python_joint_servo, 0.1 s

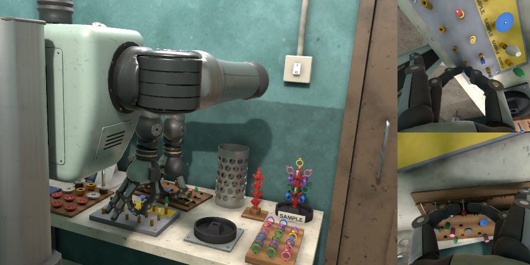R joints 90 14 -110 90 -67 -1 86, 516 -25 16, 1 5 -100, 18 98 5, 12, tips 0 -15 128, 23 100 131, 0 14 131, -23 102 129. L joints 104 -5 -116 116 -61 6 -7, 312 -39 55, -8 5 -100, 82 -57 -10, 2, tips 0 11 144, 23 -85 143, 0 -9 146, -23 -82 144. Torso joints 722. Base. Camera -531 -540 500, 91 36 -22, 38 -92 5
right.servo_j([1.564, 0.239, -1.915, 1.565, -1.172, -0.009, 1.503])
right.gripper.move(0.012)
right.move_thumb(0.000, -0.015, 0.128)
right.move_index(0.023, 0.100, 0.131)
right.move_middle(0.000, 0.014, 0.131)
right.move_ring(-0.023, 0.102, 0.129)
left.servo_j([1.810, -0.082, -2.021, 2.023, -1.061, 0.112, -0.123])
left.gripper.move(0.002)
left.move_thumb(0.000, 0.011, 0.144)
left.move_index(0.023, -0.085, 0.143)
left.move_middle(0.000, -0.009, 0.146)
left.move_ring(-0.023, -0.082, 0.144)
torso.move(0.722)
base.move(0.000, 0.000, 0.000)

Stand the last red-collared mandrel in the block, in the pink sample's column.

right.servo_j([1.557, 0.238, -1.919, 1.558, -1.166, -0.012, 1.497])
right.move_thumb(0.000, -0.016, 0.129)
right.move_index(0.023, 0.103, 0.128)
right.move_middle(0.000, 0.013, 0.131)
right.move_ring(-0.023, 0.101, 0.130)
left.servo_j([1.810, -0.082, -2.022, 2.021, -1.060, 0.112, -0.126])
left.gripper.move(0.000)
left.move_thumb(0.000, 0.001, 0.140)
left.move_index(0.023, -0.089, 0.140)
left.move_middle(0.000, 0.006, 0.140)
